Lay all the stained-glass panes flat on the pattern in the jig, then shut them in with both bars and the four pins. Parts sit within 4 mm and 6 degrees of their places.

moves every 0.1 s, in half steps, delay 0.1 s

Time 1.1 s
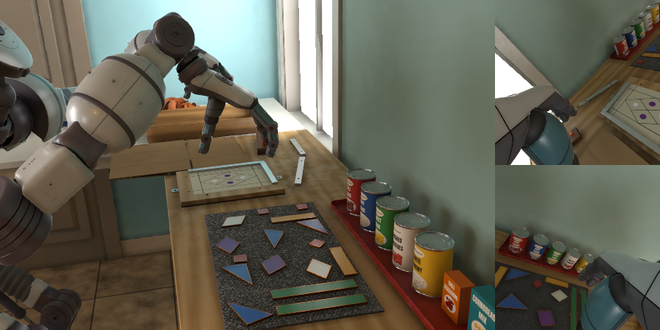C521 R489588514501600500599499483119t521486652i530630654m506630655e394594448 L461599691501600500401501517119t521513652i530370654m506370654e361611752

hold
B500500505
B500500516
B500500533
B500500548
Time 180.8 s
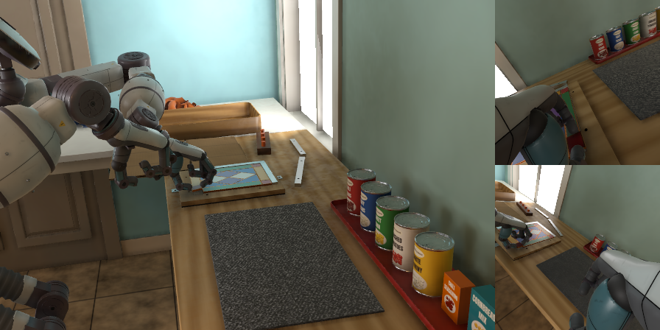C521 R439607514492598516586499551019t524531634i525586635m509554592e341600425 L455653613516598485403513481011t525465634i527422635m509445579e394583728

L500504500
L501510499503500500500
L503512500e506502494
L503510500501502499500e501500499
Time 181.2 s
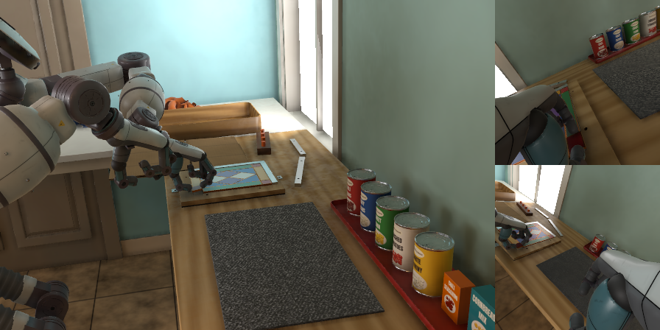C521 R439607514492598516586499551019t524531634i525586635m509554592e341600425 L455654613516598486403513481011t525465634i527422635m509445579e395584727

L501506504e497500503
L500502506
L501500504
hold
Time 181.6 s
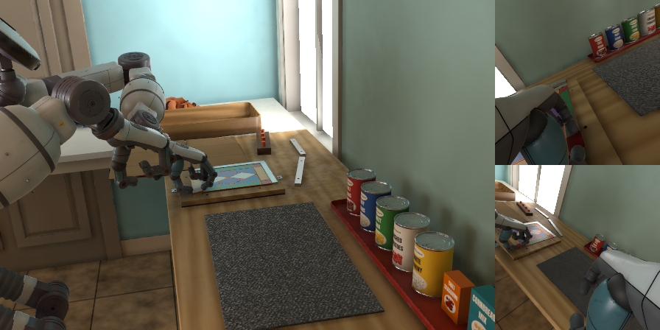C521 R439607514492598516586499551019t524531634i525586635m509554592e341600426 L455656614516598486403514482011t525465634i527422635m509445579e395584728

hold
hold
L500502500t501494498i501506498
Lt499500500i500501500
L500502500t500501500i500499500
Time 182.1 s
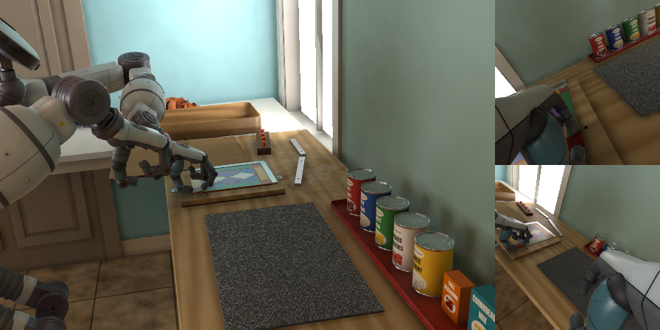C521 R439607514492598516586499551019t524531634i525586635m509554592e341600426 L455656614516598486403514482011t525465634i527422636m509445579e395584728

hold
Lt500502500i500498500
Lt500503500i499495500m500501504
L499492501t500501500m500500507
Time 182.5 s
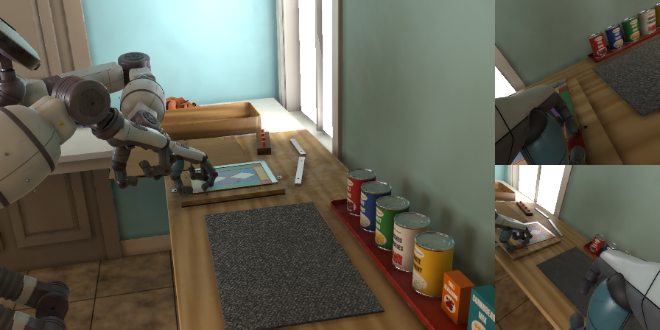C521 R439607514492598516586499551019t524531634i525586635m509554592e341600426 L455656614516598486403514482014t524467634i526421636m509445579e395584728

L503482503m500499509
L516466507m500500508
L531458514499504501500m500500507e484470513
L562464531500508503500e479472518
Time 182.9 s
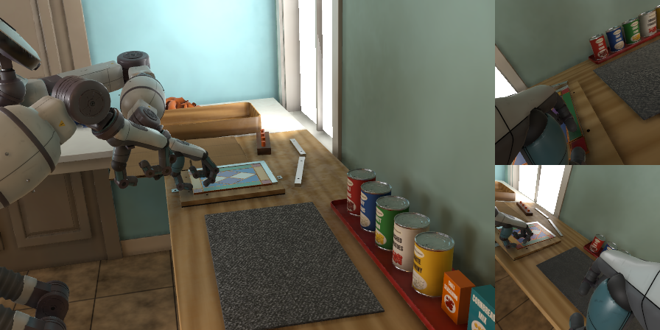C521 R439607514492598516586499551019t524531634i525586635m509554592e341600426 L457651615516598486403514482016t524468634i526417635m509445589e393581729

L590480546499512504500e477482520
L607494554499512504500e482494518
L617498558499514504500e490500510
L617500558499514504500m500500501e500504500
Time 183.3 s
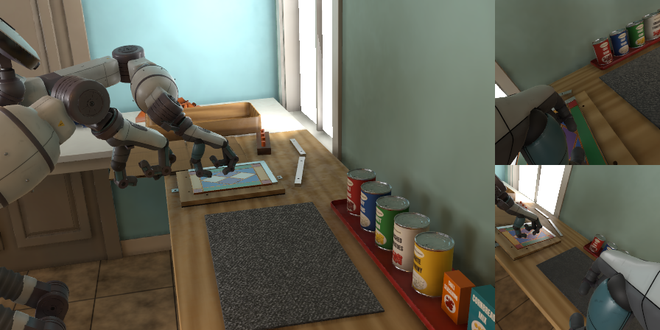C521 R439607514492598516586499551019t524531634i525586635m509554592e341600425 L476647624512598485401510490016t524467634i526417635m509445592e390578732

L617500558499514504500e507502493
L617500558499514504500e516502485
L620502558497514503500e520508480
L620502558497514503500
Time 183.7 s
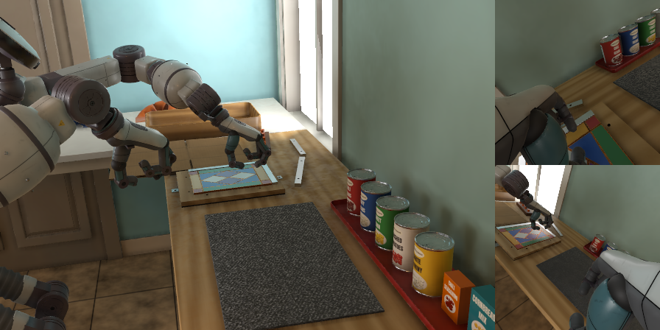C521 R439607514492598515586499551019t524531634i525586635m509554592e341600425 L501647637506598483400506501016t524467634i526417635m509445593e393578729

L619500557500514503500
L614512556500514503500e544534454
L609524553500512503500e544540448
L587542543501510501500e538548451
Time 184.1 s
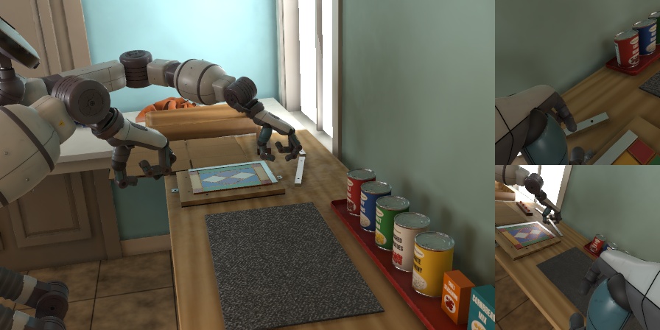C521 R439607514492598515586499551019t524531634i525586635m509554592e341600425 L525648649500598482401502511016t524467634i526417635m509445593e402585719

L561550527500506500500e528544461
L531544514
L511530506501502499500
hold
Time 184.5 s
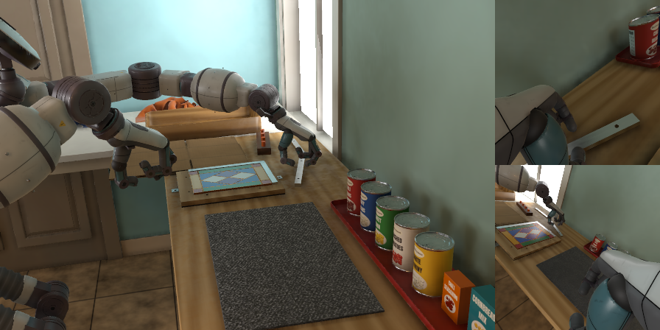C521 R439607514492598515586499551019t524531634i525586635m509554592e341600426 L536656654498598482401501515016t524467634i526416635m509445593e406592713

L499506499
hold
hold
hold
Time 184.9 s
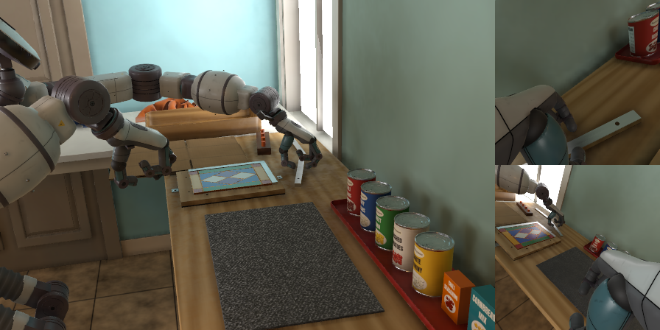C521 R439607514492598516586499551019t524531634i525586635m509554592e341600425 L536657654499598483401502516016t524467634i526416635m509445593e406592713

L497506500500498500500t500498500i500502500
L497510500t500495500i501505500
L497510500i501505500
Li501505500
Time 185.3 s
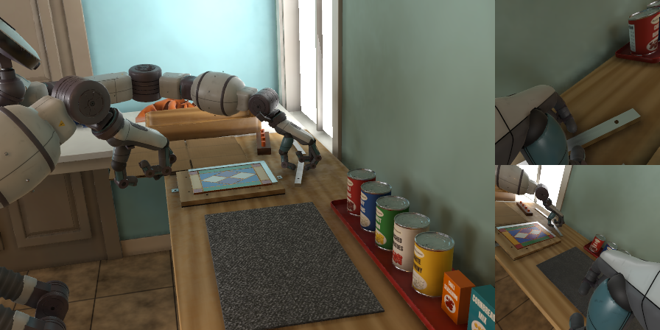C521 R439607514492598516586499551019t524531634i525586635m509554592e341600425 L535659654499598483401502515010t524464634i526420635m509445593e406593713

Li501505500
Lt500499500i500505500
Lt500498500i500505500
Lt500497500i499500500
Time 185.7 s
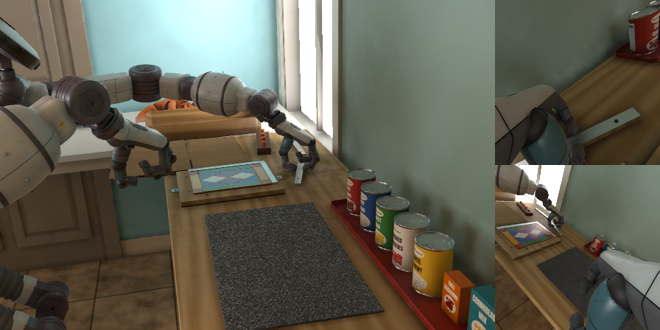C521 R439607514492598516586499551019t524531634i525586635m509554592e341600425 L535659654499598483401502515006t524462634i527426636m509445593e406593713

Lt500496500i500499500
Lt500499499i501502499
Lt500497498i501506498m500500497
Lt501494496i502510496m500501496
Lt500492496
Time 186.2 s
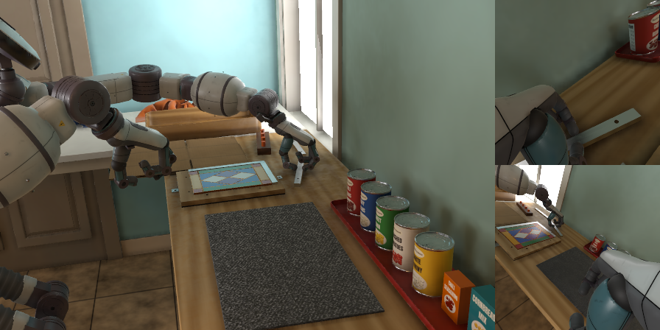C521 R439607514492598516586499551019t524531634i525586635m509554592e341600425 L535659654499598483401502515005t524461634i527426636m509445592e406593713

Lt501491496i502509496m500500496
L500494500i501509496m500500496
L499484499499502499500m500500496
L493466493499506499500t501490496m500500496
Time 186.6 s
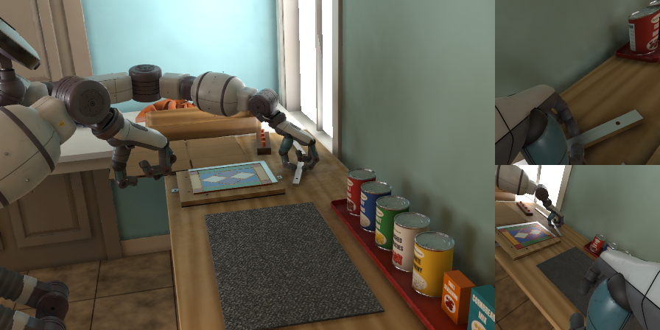C521 R439607514492598516586499551019t524531634i525586635m509554592e341600425 L535658654499598482401502515004t524461634i527427636m509446587e406593714

L482450484500512500500
L459444464500528500500m500500496e490482516
L435452446500544500500e489490520
L420470433500554500500m500500496e484506521
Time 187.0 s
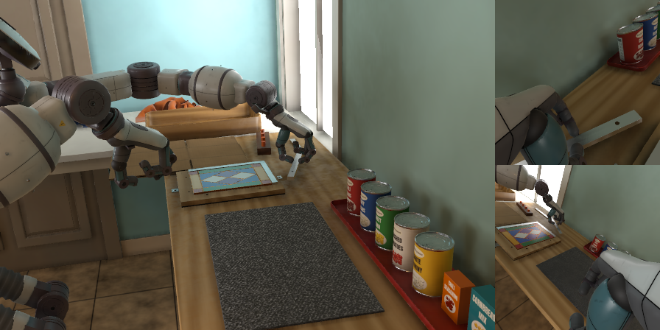C521 R439607514492598516586499551019t524531634i525586635m509554592e341600425 L529649649497598483404502529004t524461634i527427636m509446582e403590717

L411486425499560501500e493520513
L408496422499564501500e497526506
L408502422500564503500m500498499e504530496
L408500419500564503500e506526489
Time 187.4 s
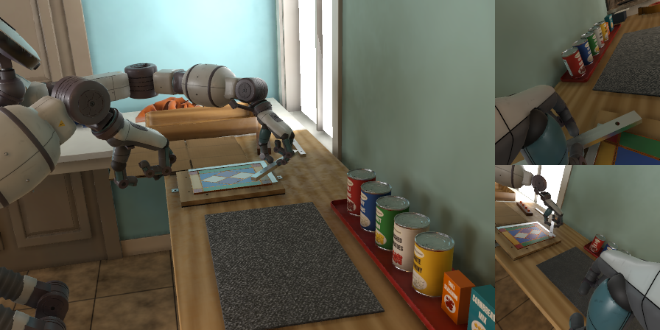C521 R439607514492598516586499551019t524531634i525586635m509554592e341600426 L510646634491599487426502567004t524461634i527427636m509446579e402594719

L408500419500562503500e514524480
L408498422499562501500e517522477
L414502428499558504500e519520473
L432510440499546504500
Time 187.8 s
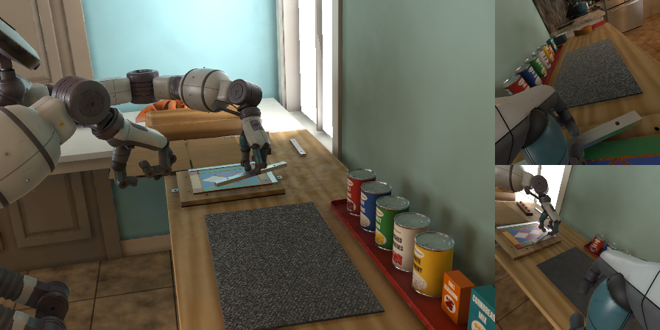C521 R439607514492598516586499551019t524531634i525586635m509554592e341600426 L491646617487599492462502592005t524461634i527427636m509444579e404598716

L452520457500534503500
L475524477499518501500
L490520493499506501500
L499512501
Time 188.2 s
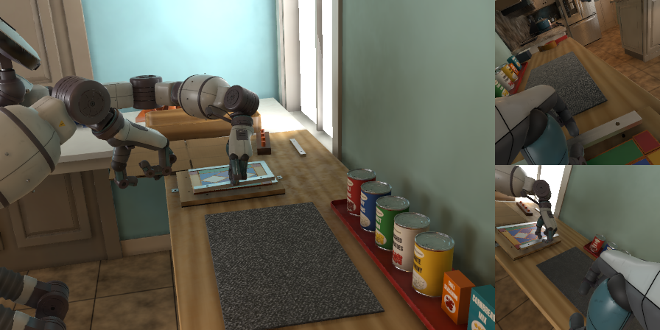C521 R439607513492598516586499551019t524531634i525586635m509554592e341600425 L482650610485599495481502598005t524461634i527427636m509444579e406602713

hold
hold
L500502497501500501500
L500506497
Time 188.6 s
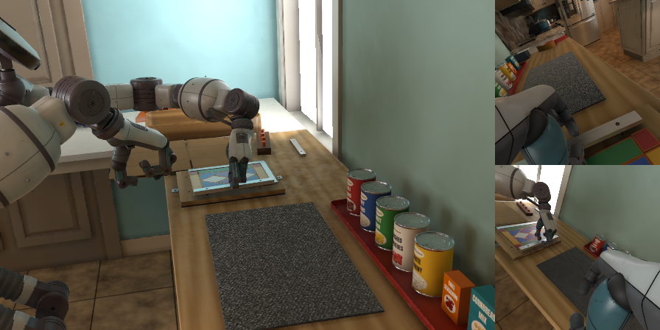C521 R439607514492598516586499551019t524531634i525586635m509554592e341600426 L482651610484599495481502598005t524461634i527427636m509444579e406602712

L500512497501498504500
L500516497500498506500
L500514497
L500506500
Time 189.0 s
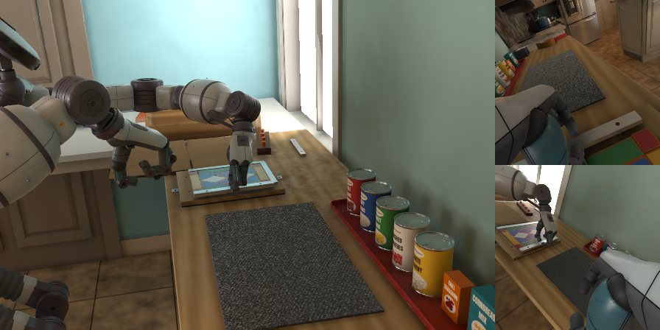C521 R439607514492598516586499551019t524531634i525586635m509554592e341600426 L482654609481598496480501598005t524461634i527427636m509444579e407604711

L499500507
L497498511e496492507
L497500511
L499498510
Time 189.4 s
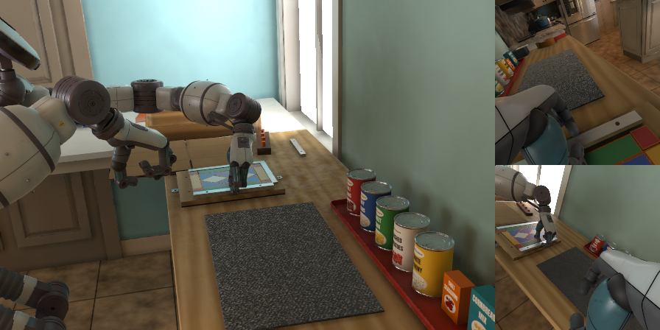C521 R439607514492598516586499551019t524531634i525586635m509554592e341600425 L482654611481598496481501598005t524461634i527427636m509444579e406603712

L500500506501500501500
hold
hold
hold
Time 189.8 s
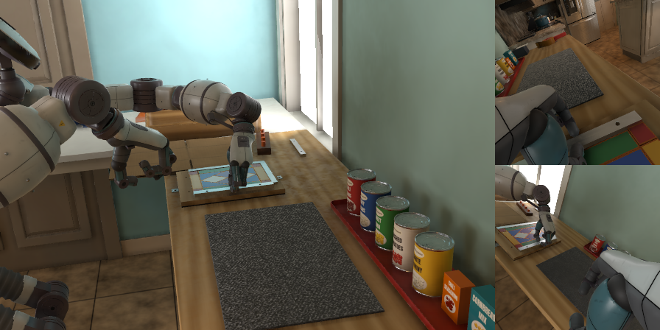C521 R439607514492598516586499551019t524531634i525586635m509554592e341600425 L482655612480598496481500598005t524461634i527427636m509444579e406603713

L499502501t501493497i501507497
Lt500498499i500502499
L500502500t500501500i500499500
hold
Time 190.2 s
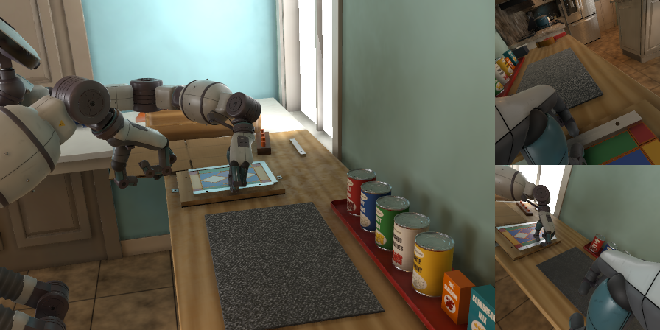C521 R439607514492598516586499551019t524531634i525586635m509554592e341600425 L482655612481598496481500598006t524462634i527426636m509444579e406603713

Lt500501500i500498500
L500500500t500502500
L500492500t500504500i499496500
L501482501500498500500t500507500i499492500m500501504
L507468513500494500500t500504500m500502508
L517460531500486500500t500500499i500496499m500502509
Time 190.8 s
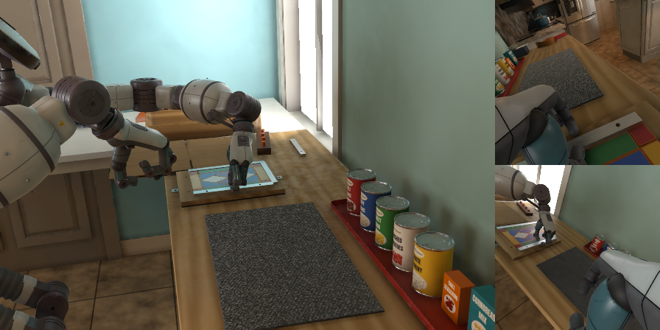C521 R439607514492598516586499551019t524531634i525586635m509554592e341600425 L482653612480598496480500598014t524467634i526420636m509445581e406602713

L534468562499474499500m500501509e479476535
L548484588499464499500m500500506e467482547
L558496606500456500500m500499504e462488549
L562498611500452500500m500499502e462488547
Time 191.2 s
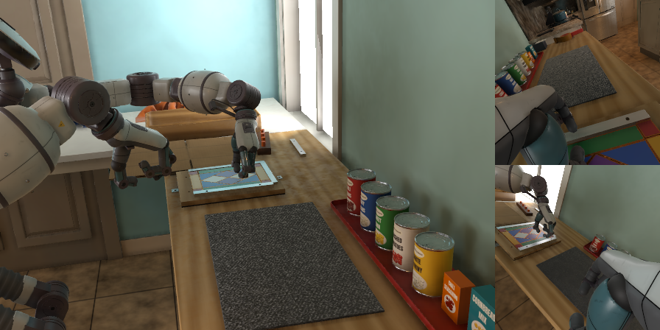C521 R439607514492598516586499551019t524531634i525586635m509554592e341600425 L490647626482598492460501592013t524466633i526418635m509446591e400598722

L563500612500452497500e466488542
L563500612500452497500e469488537
L562502613501452499500e472488531
L562502613503452497500e477486525
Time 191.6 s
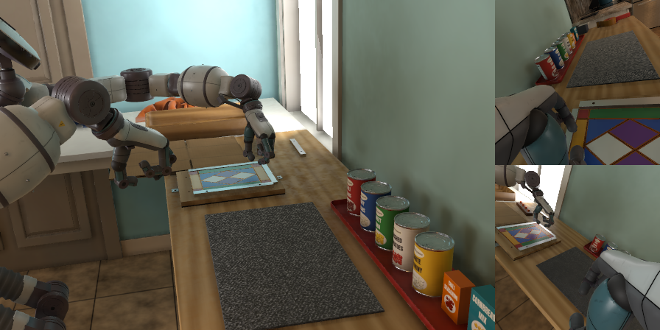C521 R439607514492598516586499551019t524531634i525586635m509554592e341600425 L503647650486598485431501572013t524465633i526418635m509445592e394596729

L563502612503452497500m500500501e480486520
L563500612503452497500e487484513
L563500612503452497500e493484507
L562502611503452497500e497486503
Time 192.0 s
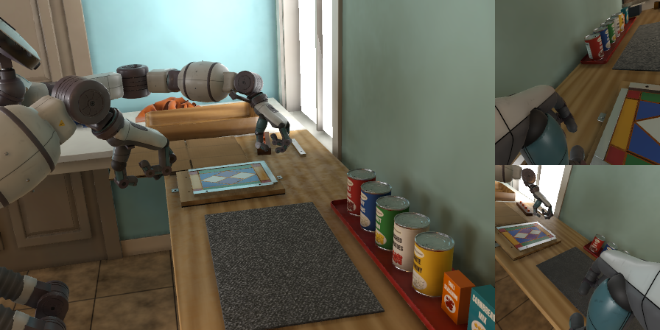C521 R439607514492598516586499551019t524531634i525586635m509554592e341600425 L517647674492598482410501544013t524465633i526418635m509445593e391593732

L562502611503452497500e503486497
L563500609503452497500e511486489
L562510608503452497500e521492482
L559524602504454499500e523500475
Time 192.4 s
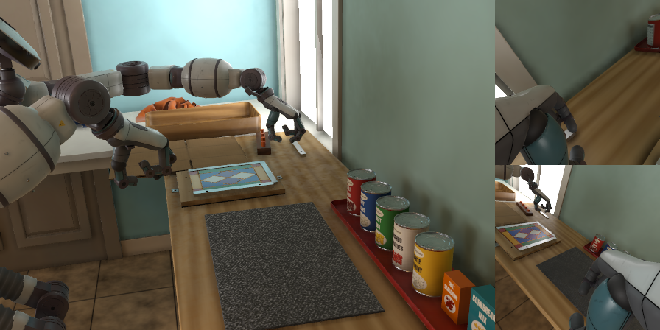C521 R439607514492598516586499551019t524531634i525586635m509554592e341600425 L530647697499598481401501510013t524465633i526418635m509445593e393591729

L546542581504464499500e526512475
L532550552503476497500e520518480
L515546527503488500500
L507528507
